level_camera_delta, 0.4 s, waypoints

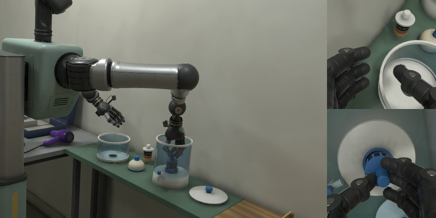R 94 564 1572, 1 98 18, 81 -12 58, 12, tips 0 -14 145, 23 8 145, 0 16 148, -23 8 145. L -198 534 1893, 75 64 -16, -22 1 -98, 29, tips 0 24 145, 23 -23 146, 0 -23 146, -23 -23 146. Camera 1506, 2 22 97, 100 -9 0

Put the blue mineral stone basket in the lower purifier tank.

R500508500500500500488t500507497i500500500m500489496r500500500 L499500500500501500501t500501500i500500500m500500500r500500500
